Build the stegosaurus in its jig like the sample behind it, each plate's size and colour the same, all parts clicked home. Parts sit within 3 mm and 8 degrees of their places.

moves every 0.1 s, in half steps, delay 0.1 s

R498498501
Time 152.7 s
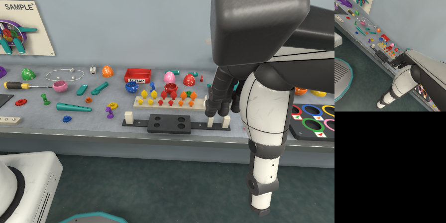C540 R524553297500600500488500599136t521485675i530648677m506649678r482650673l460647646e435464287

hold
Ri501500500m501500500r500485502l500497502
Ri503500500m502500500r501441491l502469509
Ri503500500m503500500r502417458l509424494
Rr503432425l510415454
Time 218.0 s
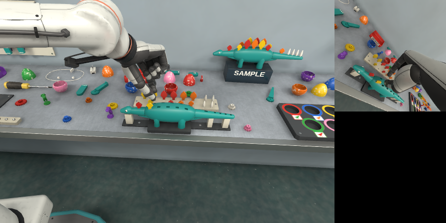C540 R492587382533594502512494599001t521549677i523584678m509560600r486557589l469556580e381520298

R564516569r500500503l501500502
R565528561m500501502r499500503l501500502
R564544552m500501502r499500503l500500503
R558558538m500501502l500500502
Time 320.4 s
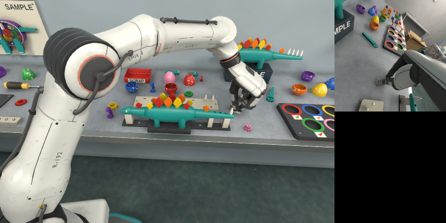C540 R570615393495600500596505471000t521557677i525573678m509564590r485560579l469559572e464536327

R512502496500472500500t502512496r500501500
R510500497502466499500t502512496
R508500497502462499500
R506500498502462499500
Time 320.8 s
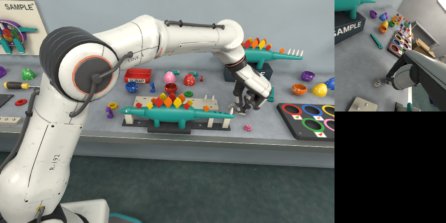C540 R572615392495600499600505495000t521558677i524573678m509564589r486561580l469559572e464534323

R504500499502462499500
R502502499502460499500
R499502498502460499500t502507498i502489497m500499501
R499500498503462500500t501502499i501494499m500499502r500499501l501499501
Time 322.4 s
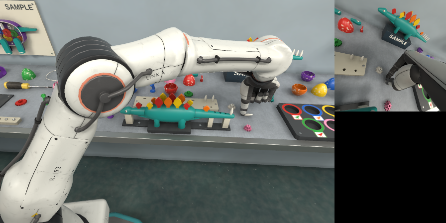C540 R574616392498600495543505590000t520556676i524574678m509562596r486559586l469557578e473537316

R497502500501462502500t501502499
R497504500501462502500
R497504500500466503500i500498499
R496504498500470503500
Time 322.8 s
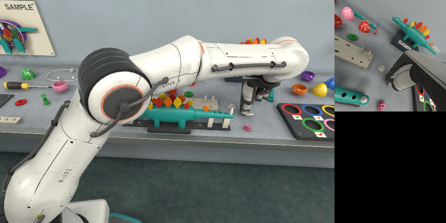C540 R574616393500600495517505599000t521556676i524574678m509562596r486559586l469557578e480542317

R498502497500480503500
R498502497500492503500
hold
hold
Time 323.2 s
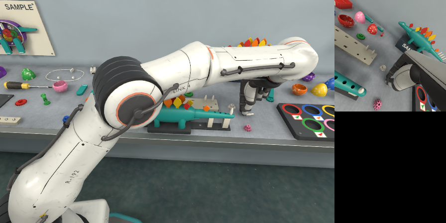C540 R573616392499600496507504600000t521556676i524574678m509562596r486559586l469557578e483545318

R499490498500500500500
R499478498
R497458500
R497444500
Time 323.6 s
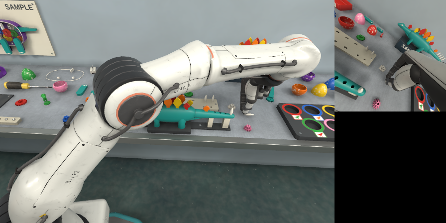C540 R573612392499600496507504600000t521556676i524574678m509562596r486559586l469557578e483545318

R497446500
R499458498
R499478498
hold
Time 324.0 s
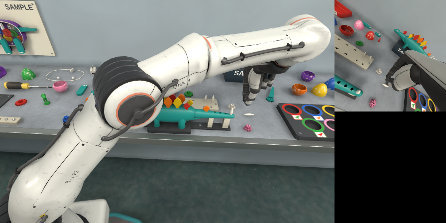C540 R573603392499600496507504600000t521556676i524574678m509562596r486559586l469557578e483545318

hold
hold
hold
B499496500
B497484500
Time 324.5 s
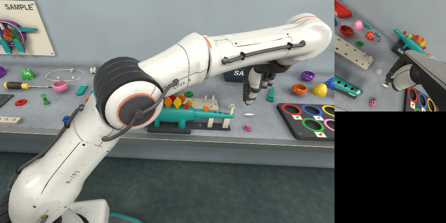C540 R574603392499600496507504600000t521556676i524574678m509562596r486559586l469557578e483545318

R500498500 B494468500
B492455500
B492453500
B493458500
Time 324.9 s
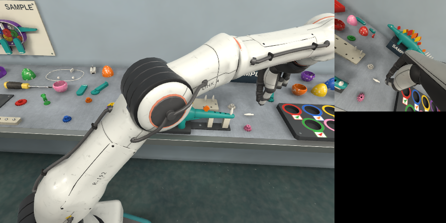C540 R591603391499600496507504600000t521556676i524574678m509562596r486559586l469557578e500545317

B495471500
B498487500
hold
hold
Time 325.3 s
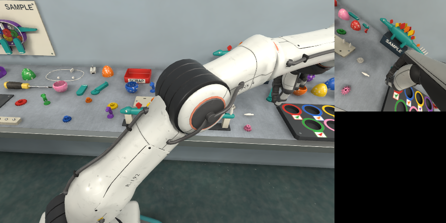C540 R599603391499600496507504600000t521556676i524574678m509562596r486559586l469557578e508545317

hold
hold
hold
hold
